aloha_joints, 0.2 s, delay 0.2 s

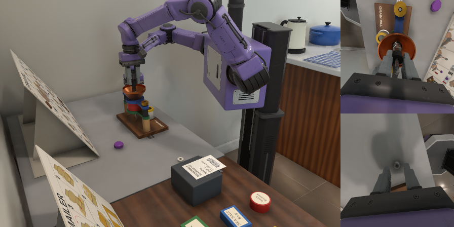R joints 102 56 72 112 -58 -96 -14, 469 -220 48, 0 0 -100, -99 -14 0, 33. L joints 150 -4 40 87 5 -80 -6, 473 -7 211, 1 0 -100, 96 29 1, 25. Torso joints 648. Base. Camera 489 1142 613, -13 -89 -44, -99 16 -2
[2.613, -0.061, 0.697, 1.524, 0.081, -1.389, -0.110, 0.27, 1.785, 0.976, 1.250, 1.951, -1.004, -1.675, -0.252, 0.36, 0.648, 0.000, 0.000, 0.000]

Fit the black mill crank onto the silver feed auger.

[2.634, -0.053, 0.707, 1.500, 0.111, -1.446, -0.095, 0.39, 1.786, 0.976, 1.250, 1.952, -1.004, -1.675, -0.252, 0.36, 0.648, 0.000, 0.000, 0.000]
